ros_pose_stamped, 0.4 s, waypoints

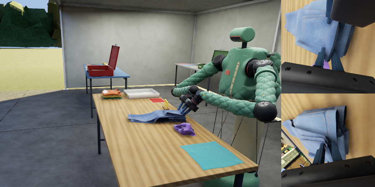R 604 -36 76, 61 8 -79, -79 17 -59, 19. L 622 48 76, 52 -33 -79, -79 17 -59, 19. Base. Camera 1439 1424 644, -30 -92 -25, -95 30 3
right_pose: {position: {x: 0.6045, y: -0.0361, z: 0.0762}, orientation: {x: -0.619, y: 0.716, z: -0.177, w: 0.270}}
right_gripper: {position: 0.0187}
left_pose: {position: {x: 0.6218, y: 0.0482, z: 0.0762}, orientation: {x: -0.569, y: 0.756, z: -0.302, w: 0.114}}
left_gripper: {position: 0.0189}
base: {forward: 0.0000, left: 0.0000, turn_left: 0.000}

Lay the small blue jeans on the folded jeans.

right_pose: {position: {x: 0.6036, y: -0.0353, z: 0.0804}, orientation: {x: -0.620, y: 0.718, z: -0.174, w: 0.266}}
right_gripper: {position: 0.0325}
left_pose: {position: {x: 0.6204, y: 0.0483, z: 0.0808}, orientation: {x: -0.569, y: 0.757, z: -0.300, w: 0.113}}
left_gripper: {position: 0.0274}
base: {forward: -0.0004, left: -0.0006, turn_left: -0.001}
